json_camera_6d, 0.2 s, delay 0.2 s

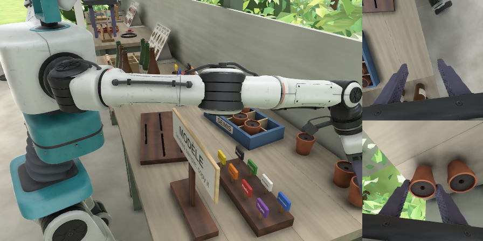R 464 160 701, 41 85 34, 30 -47 83, 56. L -322 -368 1170, 2 88 48, -98 12 -18, 65. Base. Camera 563, -2 -87 -49
{"right": {"position": [0.464, 0.160, 0.701], "rotation": [-0.862, 0.235, 0.449, 0.303, -0.471, 0.829], "gripper": 0.056}, "left": {"position": [-0.322, -0.368, 1.170], "rotation": [0.216, 0.467, -0.857, -0.976, 0.124, -0.179], "gripper": 0.065}, "base": [0.000, 0.000, 0.000]}

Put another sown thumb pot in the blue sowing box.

{"right": {"position": [0.437, 0.080, 0.680], "rotation": [-0.862, 0.235, 0.449, 0.303, -0.470, 0.829], "gripper": 0.046}, "left": {"position": [-0.322, -0.368, 1.170], "rotation": [0.216, 0.467, -0.858, -0.976, 0.124, -0.178], "gripper": 0.065}, "base": [0.000, 0.000, 0.000]}
